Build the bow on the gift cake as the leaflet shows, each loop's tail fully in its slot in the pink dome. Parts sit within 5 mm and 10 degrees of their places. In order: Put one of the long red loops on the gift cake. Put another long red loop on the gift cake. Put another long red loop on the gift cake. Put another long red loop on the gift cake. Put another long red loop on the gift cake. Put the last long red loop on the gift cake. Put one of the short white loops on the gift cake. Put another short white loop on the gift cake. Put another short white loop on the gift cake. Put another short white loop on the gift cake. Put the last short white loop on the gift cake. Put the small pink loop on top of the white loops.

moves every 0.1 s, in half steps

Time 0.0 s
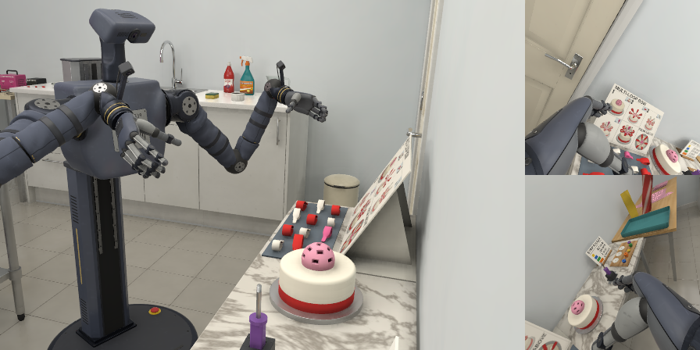C517 R451564497588547499490517402096t515488623i521606624m504606625r487607622l472604602e355576481 L536562637499531405400499501096t515512623i521394624m504394625r487393622l472396602e476619685

hold
R500496500 L500496500
R500484500e500484500 L500484500e500484500
R500466500e500466500 L500468500e500466500
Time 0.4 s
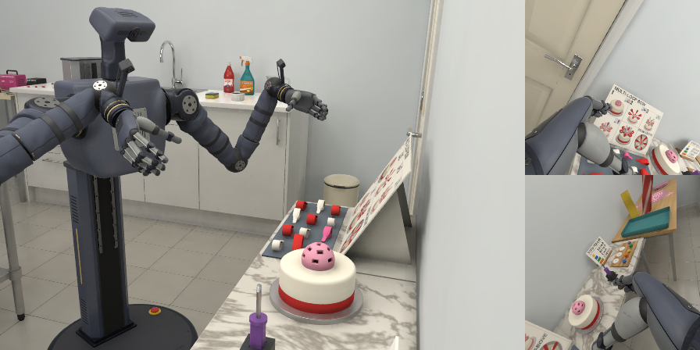C517 R451561497588547499490517402096t515488623i521606624m504606625r487607622l472604602e355575481 L537559637499531405400499501096t515512623i521394624m504394625r487393622l472396602e476618685

R500452500e502456500 L498452500e502454500
R498446501e504452499 L498444500e505448503
R500448500e502452499 L500448500e505450503
R500456500e500456500 L500458500e502458500
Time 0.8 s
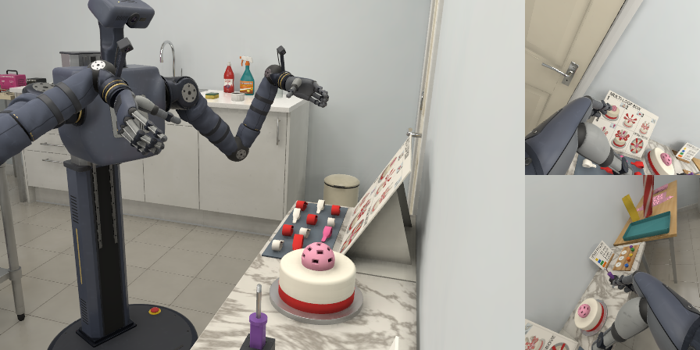C517 R451550497588547499490517402096t515488623i521606624m504606625r487607622l472604602e356564481 L536548637499532405400499501096t515512623i521394624m504394625r487393622l472396602e477607686

R500464500e500462500 L500462500e498462500
R500462500e498462500 L500462500e498462500
R500460500e500460500 L500460500e498460500
R498462500e498460500 L500462500e499460498
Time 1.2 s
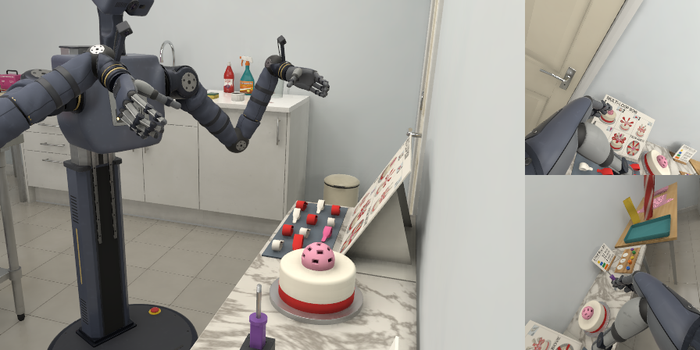C517 R451542497588547499490517402096t515488623i521606624m504606625r487607622l472604602e356556481 L537540637499531405400499501096t515512623i521394624m504394625r487393622l472396602e477599686

R500470500e494464501 L500468500e493466496
R500484500e494476501 L500484500e493480496
hold
L500500500
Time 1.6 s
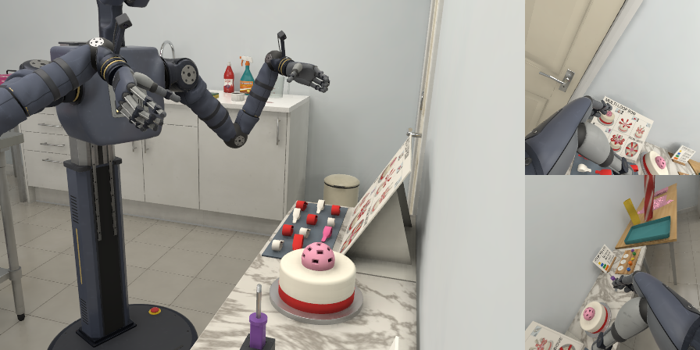C517 R451539498588547499490517402096t515488623i521606624m504606625r487607622l472604602e355551481 L536537637499531405400499501096t515512623i521394624m504394625r487393622l472396602e476594685

hold
hold
hold
B500500496
B500500488
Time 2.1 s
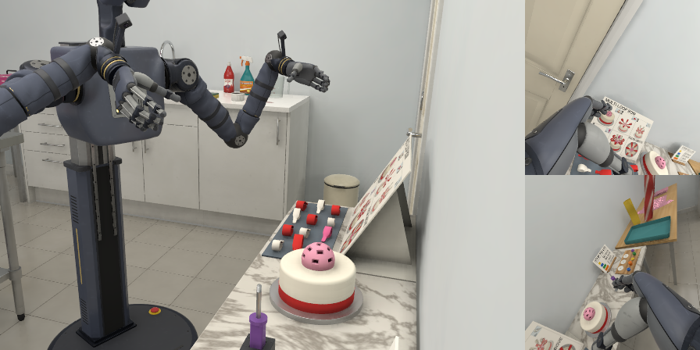C517 R451539497588547499490517402096t515488623i521606624m504606625r487607622l472604602e355551481 L537537636499531405400499501096t515512623i521394624m504394625r487393622l472396602e476594685

B500500475
R497500497 L499498498 B500500464
L497498495 B500500453
B500500444
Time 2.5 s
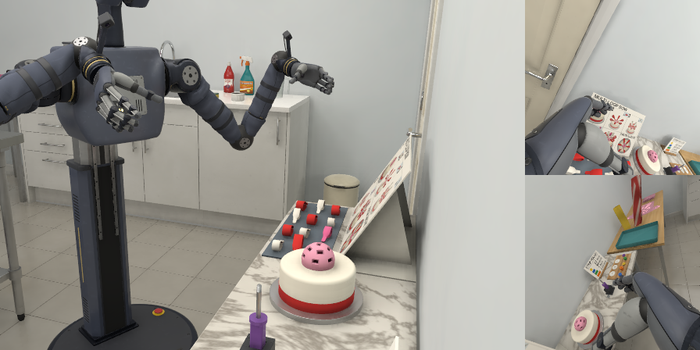C517 R441539492588547492482517403096t515488623i521606624m504606625r487607622l472604602e341551484 L538537624492531405400499509096t515512623i521394624m504394625r487393622l472396602e482594675

R498498500 B500500436
L500500498 B500500430
B500500425
R498500500 B500500422
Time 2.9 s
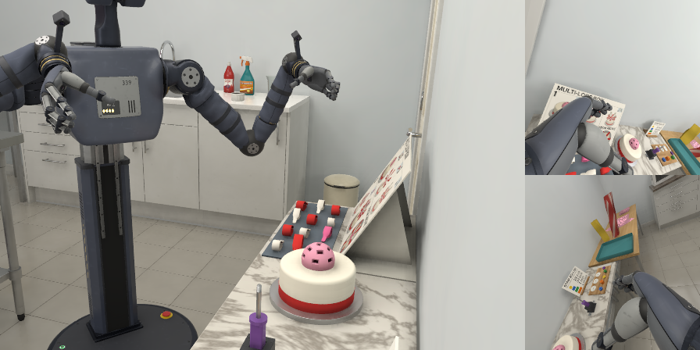C517 R412539482584547473461517409096t515488623i521606624m504606625r487607622l472604602e315551495 L536537588471531410405499531096t515512623i521394624m504394625r487393622l472396602e492594653

B500500420
B500500421
B500500423
B500500427
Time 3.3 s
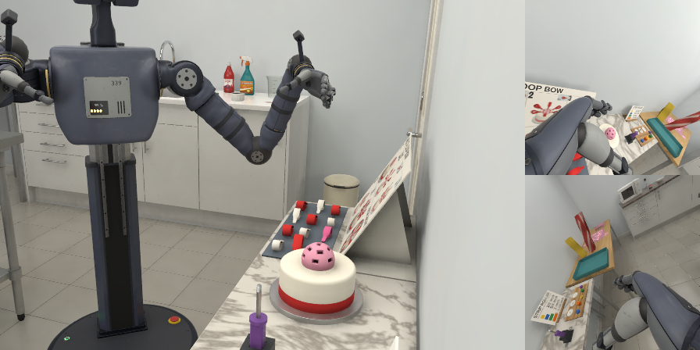C517 R379539478575547454441517421096t515488623i521606624m504606625r487607622l472604602e289551514 L525537553450531419415499552096t515512623i521394624m504394625r487393622l472396602e498594626

B500500432
B500500439
B500500447
R502500500 L501500502 B500500457
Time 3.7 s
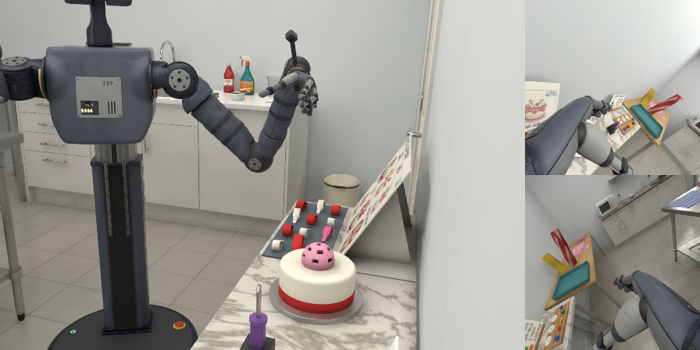C517 R354539481566547441428517433096t515488623i521606624m504606625r487607622l472604602e271551532 L510537527436531430426499567096t515512623i521394624m504394625r487393622l472396602e498594605

B500500468
B500500480
R504498501 L501500502 B500500491
L503500503 B505500499
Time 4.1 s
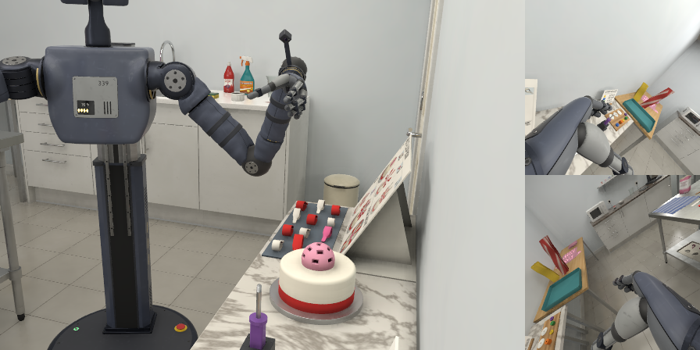C517 R345539483561547437423517438096t515488623i521606624m504606625r487607622l472604602e266551540 L504537519432531434430499572096t515512623i521394624m504394625r487393622l472396602e497594597

B513500501
R501502494 B523500501
B533500500
B543500500
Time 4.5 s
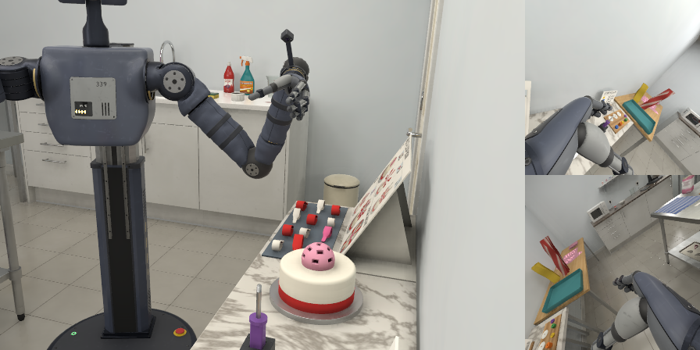C517 R346538475561547437423517438096t515488623i521606624m504606625r487607622l472604602e267551530 L505536511432531434430500572096t515512623i521394624m504394625r487393622l472396602e497594588

B551500499
B558500499
B563500499
B566500500
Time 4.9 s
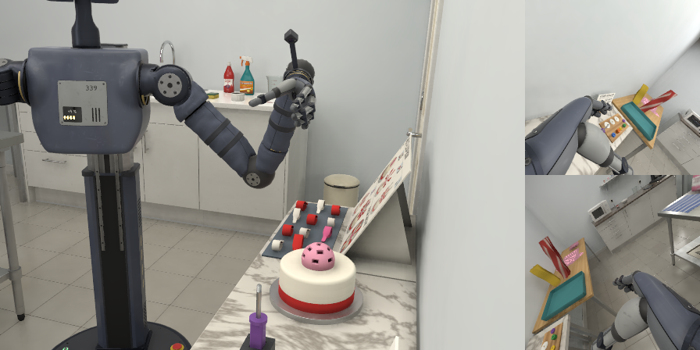C517 R347539450561547437423517438096t515488623i521606624m504606625r487607622l472604602e268551507 L506536487432531434430500572096t515512623i521394624m504394625r487393622l472396602e499594564

B568500500
B569500499
B568500499
B566500499
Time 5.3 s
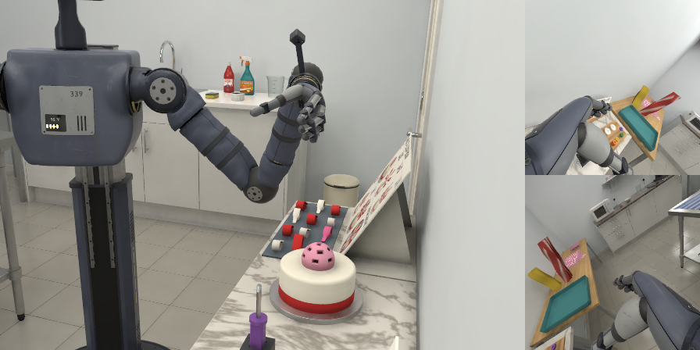C517 R348539421561547437423517438096t515488623i521606624m504606625r487607622l472604602e270551478 L508537457431531434431499572096t515512623i521394624m504394625r487393622l472396602e500594534

B561500500
B555500500
B548500499
B540500499
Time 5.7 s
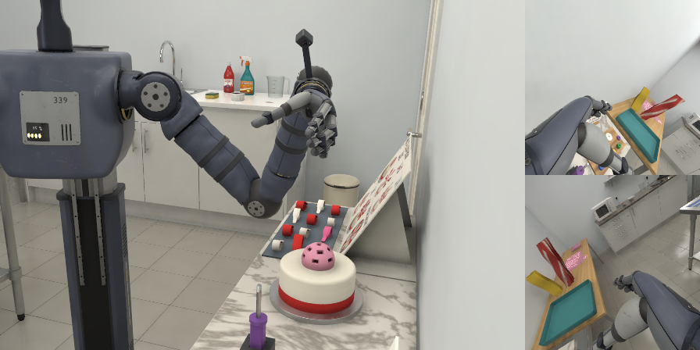C517 R349539396561547437423517438096t515488623i521606624m504606625r487607622l472604602e271551454 L509537432431532434431499572096t515512623i521394624m504394625r487393622l472396602e502594510

B530500500
B520500500
B510500500
B503500503
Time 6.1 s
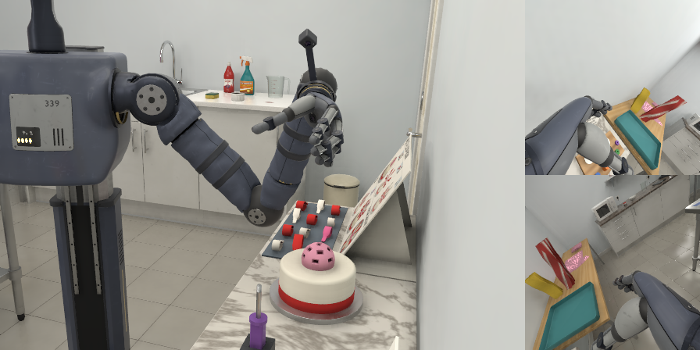C517 R350539387561548437423517439096t515488623i521606624m504606625r487607622l472604602e271551444 L509537422431532435431499572096t515512623i521394624m504394625r487393622l472396602e502594500

B500500511
B499500521
L502500500 B499500531
B500500540
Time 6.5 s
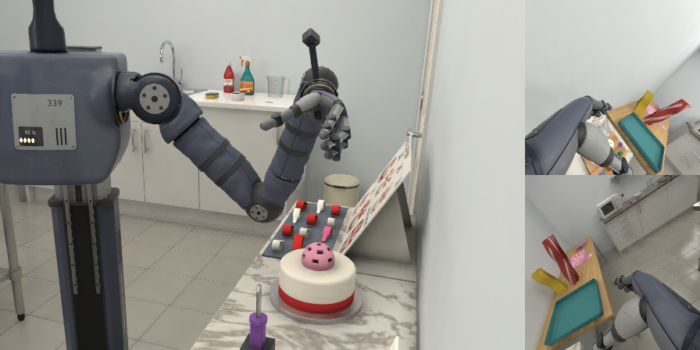C517 R357539386564547440426517434096t515488623i521606624m504606625r487607622l472604602e275551439 L514536430435531431427499568096t515512623i521394624m504394625r487393622l472396602e503594507

R504500501 L501500502 B500500549
L501500502 B500500556
B500500563
L501500502 B500500569
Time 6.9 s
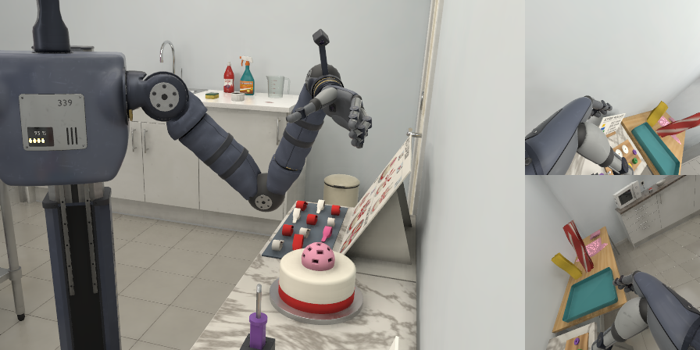C517 R376539383572547449436517425096t515488623i521606624m504606625r487607622l472604602e290551421 L526536449445531423418499558096t515512623i521394624m504394625r487393622l472396602e504594526

B500500574
R502498500 B500500577
B500500580
L500500502 B500500582
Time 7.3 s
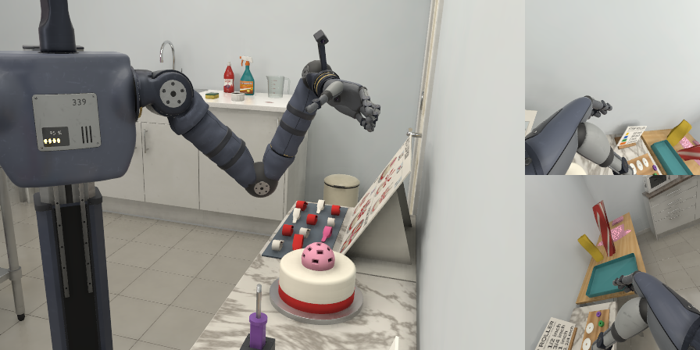C517 R411539385582547469457517411096t515488623i521606624m504606625r487607622l472604602e316551402 L539537486466531411406499535096t515512623i521394624m504394625r487393622l472396602e499594553

B500500583
B500500581
B500500579
B500500576
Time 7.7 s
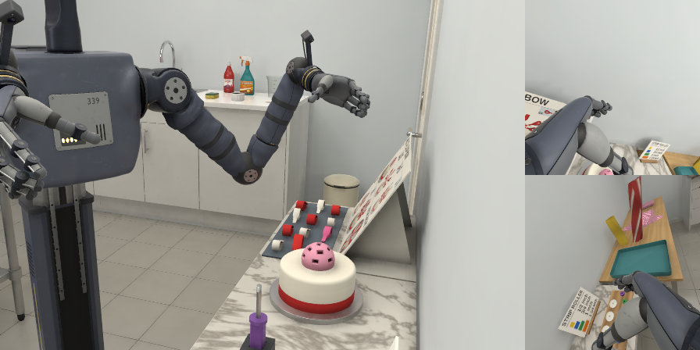C517 R443539395587547490479517404096t515488623i521606624m504606625r487607622l472604602e346551389 L543537524488531406401499512096t515512623i521394624m504394625r487393622l472396602e488594579

B500500572
R498500500 B500500566
B500500559
B500500551
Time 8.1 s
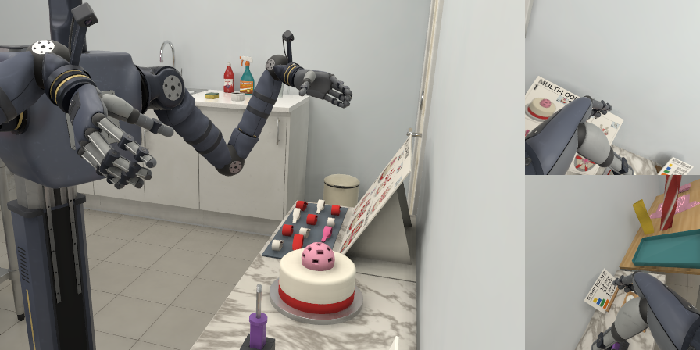C517 R467539409588547507499517401096t515488623i521606624m504606625r487607622l472604602e373551384 L539537556508531405400499492096t515512623i521394624m504394625r487393622l472396602e474594598

L501498496 B500500543
B500500534
R499500498 B500500525
L499500498 B500500515
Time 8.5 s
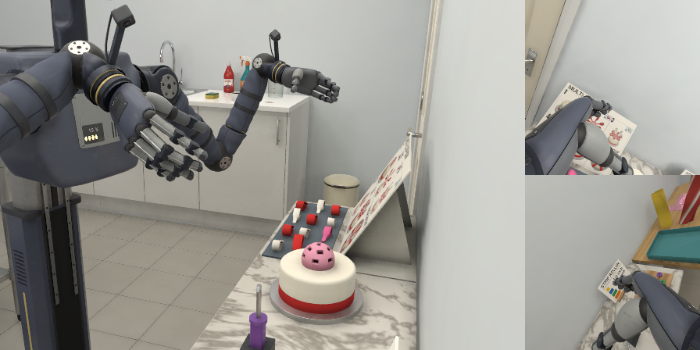C517 R478539418587547516510517402096t515488623i521606624m504606625r487607622l472604602e388551383 L535537571518531407402499481096t515512623i521394624m504394625r487393622l472396602e466594607

R497500497 L499500496
hold
hold
hold
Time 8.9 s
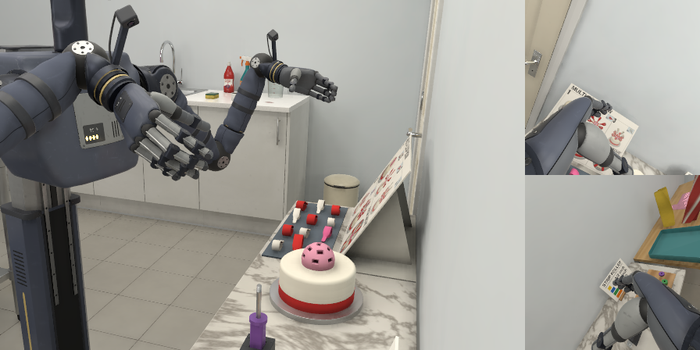C517 R479539419586547517511517402096t515488623i521606624m504606625r487607622l472604602e389551383 L534536572519531407402500480096t515512623i521394624m504394625r487393622l472396602e465594608

hold
hold
Lm500502500
Li498500500m500519499r500511501l500502501
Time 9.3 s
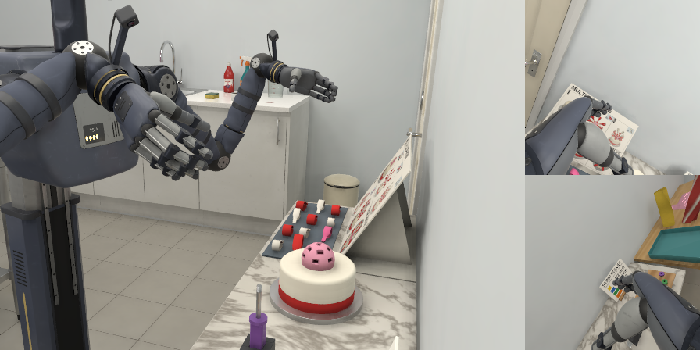C517 R479539419586547517511517402096t515488623i521606624m504606625r487607622l472604602e388551383 L534537572519531407402499480096t515512623i521394624m504395625r487393622l472396602e465594608

Li496500500m500544485r500542494l502524507
Li495500500m501556462r502564467l506554496
Lm502543456r503553448l507562468
Li498500500m502519467r502525453l504539454
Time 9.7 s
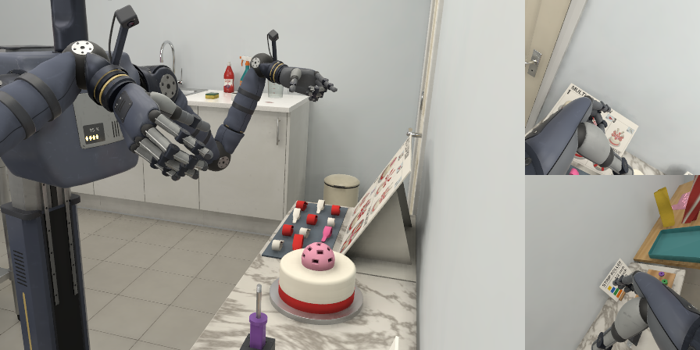C517 R479539419586547517511517402096t515488623i521606624m504606625r487607622l472604602e388551383 L534537572519531407402499480073t515512623i516395624m505452592r489456593l477448599e465594608

Lr501504475l501512464
Lm501501493l501500483
Lt500499500i499501500m500500496r500500497l501500495
R493502496500498502500 L500488502502500500500t500491501i499509501l501500496
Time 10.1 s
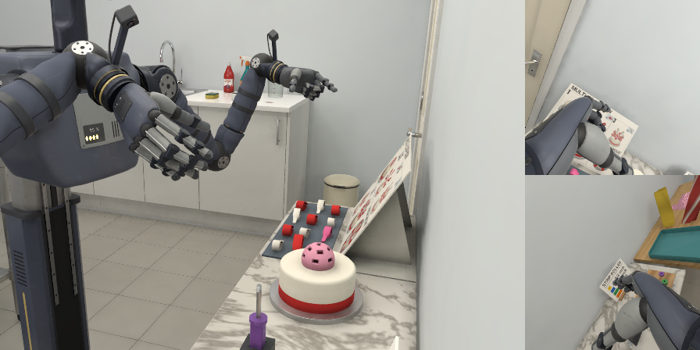C517 R479539419586547518511517402096t515488623i521606624m504606625r487607622l472604602e388551383 L534536572519532407402499480070t515511623i515396624m506456575r490460567l479461561e465594608

R480504489499496504500 L499472504506502501500t500488501i500511501l500500498
R465504483499488512500 L500474518520506503500t500485501i500515501
R451502480499478522500 L501496541534510506500t500487500i500513500
R438500477499464529500 L502528554546514507500t500487500i500513500
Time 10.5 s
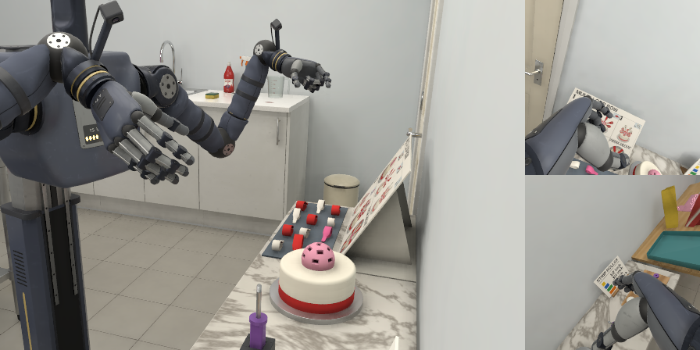C517 R470540415577557527521518404096t515488623i521606624m504606625r487607622l472604602e378548381 L534535579512548413401499485044t515494624i515414625m506456575r490460566l478461560e468585615

R426500474499452531500 L501562556556516507500t500486500i500512500
R423510461500444525500 L503582550560516506500t500487500i500512500
R427524446501440515500 L502590542563516505500t500489500i500511500
R444534433498442501500 L500590535561518502500t500492500i500505500
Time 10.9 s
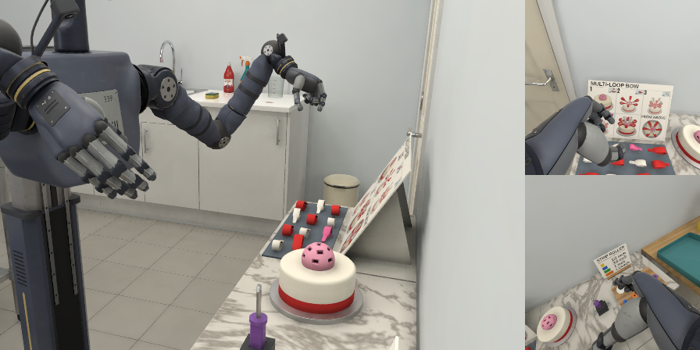C517 R454544407551567554555523419096t515488623i521606624m504606625r487607622l472604602e346540385 L534553590501581442400499498023t515480624i515427625m506456575r490460566l478461560e464580622

R466540426494448490500 L501586531556516499500t500499500i500504500
R485546425492456482500 L504586528554514498500t500498500
R495550427489464475500 L504594526558516497500t500498499i500505499m500500499r500500499
R495546435488472474500 L501600523561518494500t499500500i500501500r500499500
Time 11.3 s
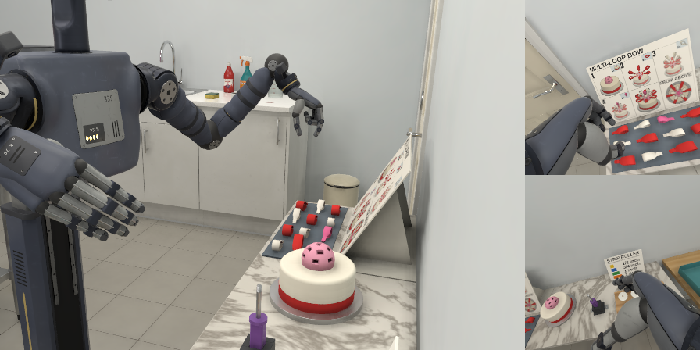C517 R450553393542565564579509439096t515488623i521606624m504606625r487607622l472604602e332530392 L535574597498598480400500510018t515477624i515431625m506456574r490460566l478461560e458581624

R489534450488484481500 L497604522562518492500t500497499i500504499
R487520468493494488500 L497604522562516490500t500501500i500499500
R493508488 L497606522560516488500t500500501m500500501e437514508
L497610522559516487500t500501501e433512507
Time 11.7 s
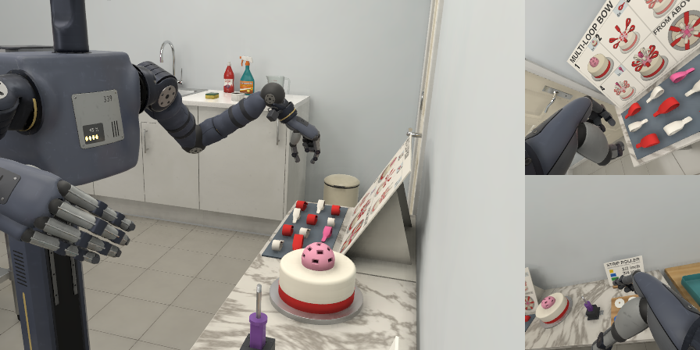C517 R448557387544564563582500443096t515488623i521606624m504606625r487607622l472604602e330529393 L535596604506597525403500522019t515477624i515431625m506456574r490459566l478461560e445585626

L498612518559518485500
R500500500 L497608514558518483500
L496598509552516481500
L496584507543512483500
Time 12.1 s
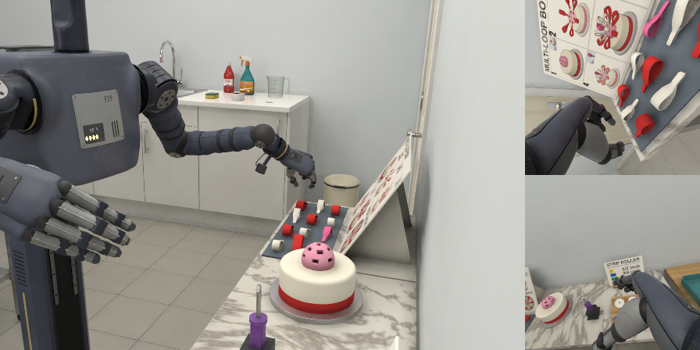C517 R448557387544564563582500443096t515488623i521606624m504606625r487607622l472604602e330529393 L534618608521578559406500534019t515477625i515430625m506456575r490459566l478461560e433589625

L497564503527508490500
L500542500514506495500
L500520500505502497500
hold
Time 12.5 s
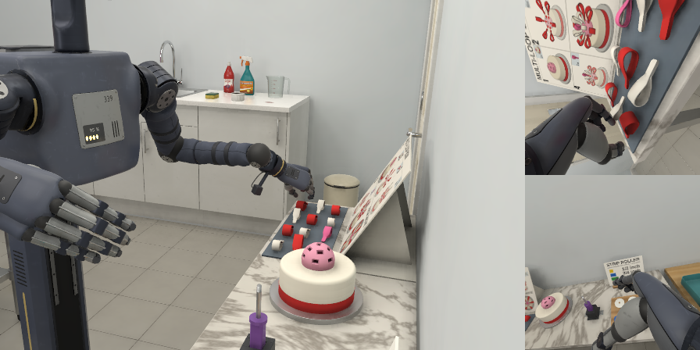C517 R448557387544564563582500443096t515488623i521606624m504606625r487607622l472604602e330529393 L534625608526571566407500537019t515477625i515430625m506456575r490459566l478461560e428592622

hold
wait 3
L501500502
hold
hold
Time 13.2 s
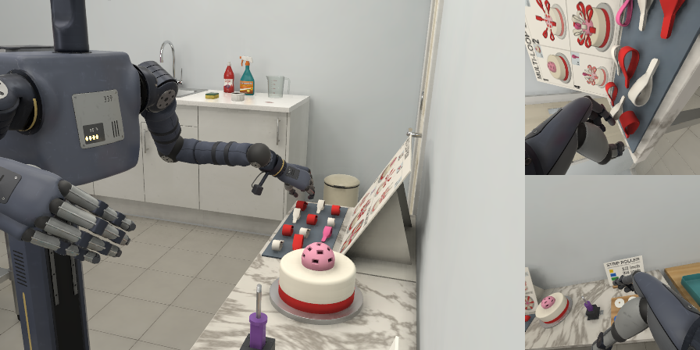C517 R448557387544564563582500443096t515488623i521606624m504606625r487607622l472604602e330529393 L535625609526571565407500537019t515477625i515430625m506456575r490459566l478461560e428592622

L502516499
L503532497500502500500
L501534496
L500526498
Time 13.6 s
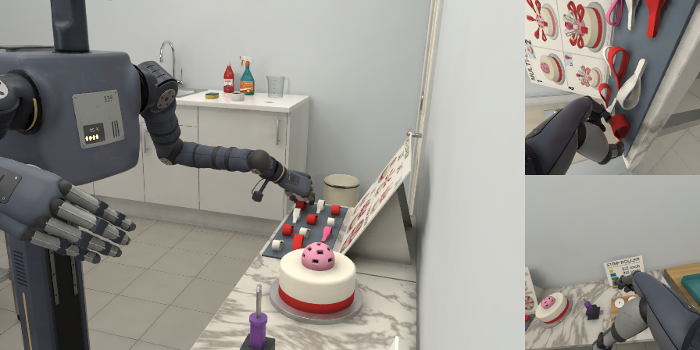C517 R448557387544564563582500443096t515488623i521606624m504606625r487607622l472604602e330529393 L535631608526571565407500538019t515477625i515430625m506456575r490459566l478461560e428594620

L500514500
hold
L500500500
hold
Lt500494500i499502501
Li499503501
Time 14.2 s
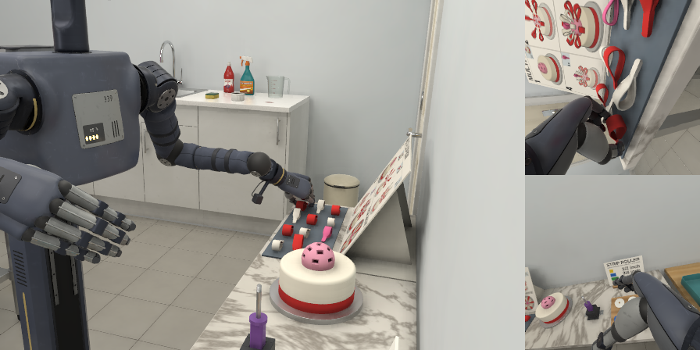C517 R448557387544564563582500443096t515488623i521606624m504606625r487607622l472604602e330529393 L535632608526571565407500538018t515476625i515430625m506456574r490459566l478461560e428594620

Lt500494499i500504500
Lt500494500i500507500
Li501507500
hold
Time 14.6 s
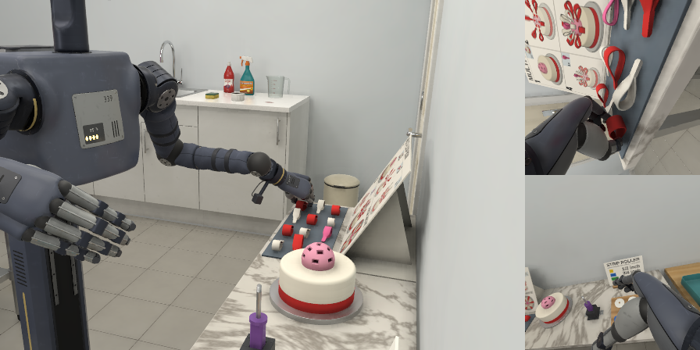C517 R448557387544564563582500443096t515488623i521606624m504606625r487607622l472604602e330529393 L535632608526571565407500538007t515469625i515436626m506456575r490459566l478461560e428594620

Lt500495500i501507500
Lt500499500i501507500
Lt500498499i500503499
Lt500496498i500505498m500500498r500500498l500500499
